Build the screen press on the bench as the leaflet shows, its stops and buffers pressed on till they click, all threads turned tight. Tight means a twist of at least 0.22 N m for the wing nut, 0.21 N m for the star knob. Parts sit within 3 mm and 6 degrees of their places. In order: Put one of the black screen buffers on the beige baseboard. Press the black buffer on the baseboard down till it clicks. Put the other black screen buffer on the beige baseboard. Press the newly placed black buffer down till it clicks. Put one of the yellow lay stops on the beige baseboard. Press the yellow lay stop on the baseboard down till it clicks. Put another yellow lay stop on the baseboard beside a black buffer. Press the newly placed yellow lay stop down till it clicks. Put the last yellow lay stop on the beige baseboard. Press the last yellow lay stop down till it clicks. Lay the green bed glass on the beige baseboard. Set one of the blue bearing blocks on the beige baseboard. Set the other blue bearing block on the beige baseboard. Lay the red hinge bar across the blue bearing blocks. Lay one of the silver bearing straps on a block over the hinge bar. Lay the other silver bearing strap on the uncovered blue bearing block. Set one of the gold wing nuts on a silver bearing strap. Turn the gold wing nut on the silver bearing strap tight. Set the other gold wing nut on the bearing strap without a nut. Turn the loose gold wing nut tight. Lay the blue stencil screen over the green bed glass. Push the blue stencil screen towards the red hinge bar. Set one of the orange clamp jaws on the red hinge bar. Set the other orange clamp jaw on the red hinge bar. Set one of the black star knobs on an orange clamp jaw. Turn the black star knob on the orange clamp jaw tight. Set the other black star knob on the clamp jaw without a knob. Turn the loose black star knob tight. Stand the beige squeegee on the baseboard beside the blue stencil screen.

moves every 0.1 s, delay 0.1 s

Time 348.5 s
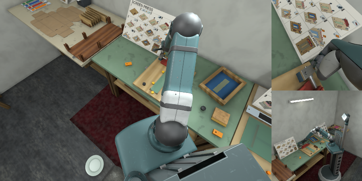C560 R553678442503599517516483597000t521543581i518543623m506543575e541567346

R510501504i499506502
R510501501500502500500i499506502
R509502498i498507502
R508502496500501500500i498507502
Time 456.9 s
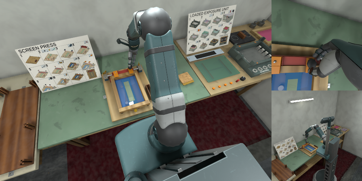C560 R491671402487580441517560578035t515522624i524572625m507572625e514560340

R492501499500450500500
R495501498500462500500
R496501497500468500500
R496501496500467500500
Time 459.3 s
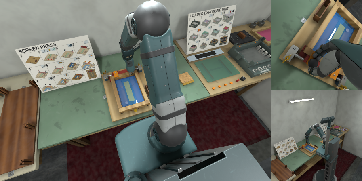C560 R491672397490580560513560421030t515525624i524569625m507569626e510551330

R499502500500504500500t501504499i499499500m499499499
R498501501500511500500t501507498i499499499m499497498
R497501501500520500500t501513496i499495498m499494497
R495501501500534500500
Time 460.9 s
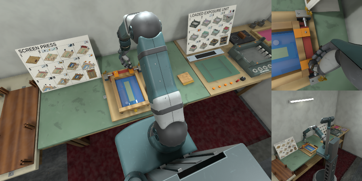C560 R489673400545580460441560553016t515534623i524564625m506565625e508563340

R510502503500561500500i500498500m500496499
R511502501500561500500
R511502499500560500500
R510502496500560500500
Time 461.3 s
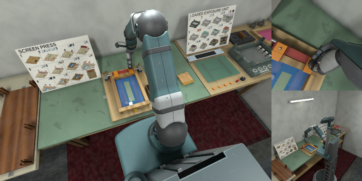C560 R490673401497580440503560580015t516534623i524564625m506564625e512562341

R509502494500559500500t500502499
R508502493500558500500
R506502491500557500500
R504502490499556500500
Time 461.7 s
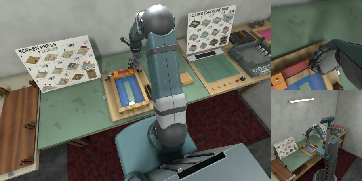C560 R492673401453580462562560551015t515534623i524563625m506565625e516558338

R502502490499555500500
R501502491499554500500
R499502491500554500500
R497502491500553500500
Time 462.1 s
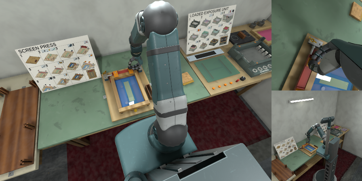C560 R492673399440580507579560492015t515534623i524563625m506565625e516553334

R496502492499552500500
R494502494499552500500t501502500
R493502495499548500500
R495502497500531500500
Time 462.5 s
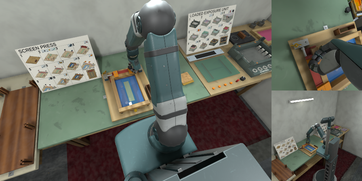C560 R492673398460580546552560440015t515534623i524563625m506564625e513551331

hold
hold
hold
R500499500499495500500t500501500i500499500m500499500
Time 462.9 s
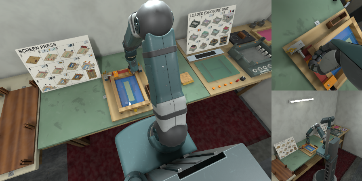C560 R491673398470580552540561431015t516533623i524563625m506564625e512551330

R502496500500487500500t501500500i500501500m500499500
R504497502500471500500t500497500i500502500m500502500
R506499505500457500500t500495500i500504500m500504500
R506501508500449500500t499491501i500507500m500508500
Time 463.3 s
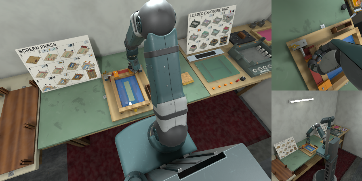C560 R492672398456580542558560445018t516532623i524565625m506565625e513550330

R504502508500447500500t499492501m500506500
R502501508500446500500t500493501m500503500
R500500508500446500500t500496500
R499501509500445500500
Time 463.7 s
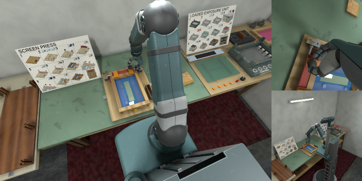C560 R493672399440580499580560500033t515524624i524571625m506572625e516552333

R497501509500444500500
R495501508500443500500t500499500
R493501506500442500500
R492501505501440500500
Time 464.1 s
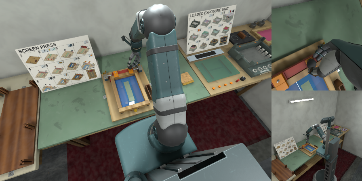C560 R492672401459580456555560558035t515522624i524572625m506572625e516557337

R491501504501440500500
R490501502500439500500
R490502499500441500500
R492501498500451500500
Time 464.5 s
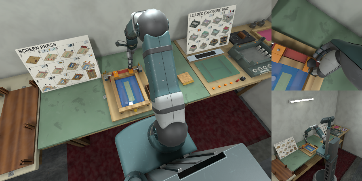C560 R490672402507580440491560579035t515522624i524572625m506572625e513562341

R495501497500462500500
R496501497500467500500
R496501497500467500500
R495501495500457500500
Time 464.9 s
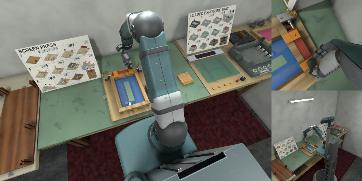C560 R489672401538580453449560562035t515522624i524572625m506572625e509563341

R495501492500446500500
R496501490500440500500
R499501490500439500500
R501501490500439500500
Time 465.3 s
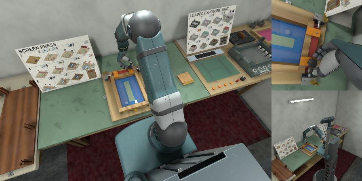C560 R488672399560580493421560509035t515522624i524572625m506572625e506561338

R503501491499440500500
R504500492499442500500
R506501493500443500500
R507501494500444500500
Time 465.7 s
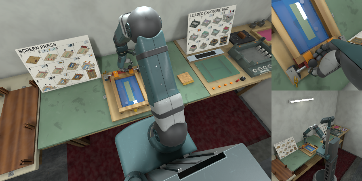C560 R489672398544580541441560446035t515522624i524572625m506572625e506556334

R509501496500445500500
R509502499499445500500
R508503502500449500500
R504504502500468500500
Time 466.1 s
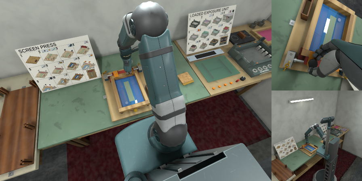C560 R490672397502580560497560420035t515522624i524572625m506572625e509552330

R501502500500488500500
R500501500
R500501500500500500500
hold
Rt500506500i500494500m500494500
